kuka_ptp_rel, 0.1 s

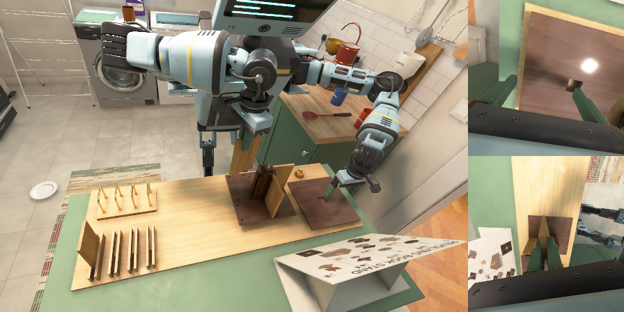R joints 146 29 -101 98 119 -92 141, 460 -115 348, 0 -1 -100, -96 -28 0, 7. L joints 127 52 -125 100 -85 65 -136, 497 329 72, 0 0 -100, -1 -100 0, 104. Torso joints 437. Base. Camera 880 -309 749, -66 27 -70, 25 96 13

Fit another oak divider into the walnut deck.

R: PTP_REL {A1 0.11, A2 -1.53, A3 -0.39, A4 -0.06, A5 0.30, A6 0.90, A7 4.96}
R: GRIP(0.0)
